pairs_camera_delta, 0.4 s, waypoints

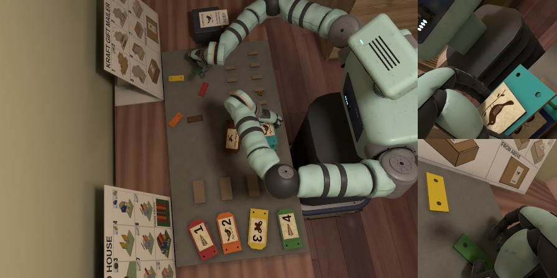R -42 -289 1415, 4 35 94, -69 -66 28, 19, tips 13 17 90, 14 61 92, 5 36 62. L 200 -42 1240, 7 35 93, -99 12 3, 56, tips 12 -4 104, 17 -72 105, 4 -73 105. Base. Camera 1248, -5 -35 -93

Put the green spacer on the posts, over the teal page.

R: position x=+0 y=+2 z=+6 thumb thumb_x=+0 thumb_y=-1 thumb_z=-1 index index_x=-1 index_y=+0 index_z=+0 middle middle_x=+0 middle_y=+0 middle_z=+0 | L: position x=+2 y=+2 z=+6 rotation rx=-0.5 ry=-0.2 rz=-0.4 grip=-14 thumb thumb_x=+0 thumb_y=-9 thumb_z=+0 index index_x=+1 index_y=+6 index_z=+0 middle middle_x=+0 middle_y=+3 middle_z=+0 | base forward=+0 left=+0 turn_left=+0.0
